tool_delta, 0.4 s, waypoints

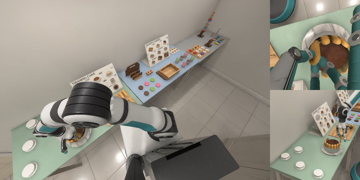R -427 719 79, 2 100 -1, -86 2 51, 9, tips 0 -13 147, 100 -33 140, 6 9 147, -7 10 147, -90 -29 145. Base. Camera 888, 0 84 54, 100 0 0

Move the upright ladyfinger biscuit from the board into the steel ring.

R503506514499500508491t500509495i500500500m495492495r504495496l500500500 B500500500
